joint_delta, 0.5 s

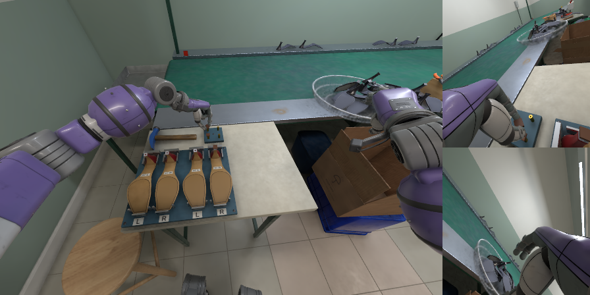R joints 50 43 -8 126 -1 -69 22, 586 -344 253, 55 -44 -71, 81 7 58, 68, tips 15 5 124, 23 88 125, 6 88 125, -10 41 66. L joints 88 43 -56 85 72 -55 5, 624 151 108, -4 -20 -98, -87 49 -7, 4, tips 15 -34 124, 15 -61 126, 7 -44 69, -10 -41 61. Torso joints 334. Base. Head 10 50. Camera 188 13 510, 63 11 -77, 17 -98 0

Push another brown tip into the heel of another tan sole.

R500500500500500500500501t500500500i500500500m500500500r500500500 L506535500510640447240496t500495499i500504499m500500500r500500500 B500500500 E500500
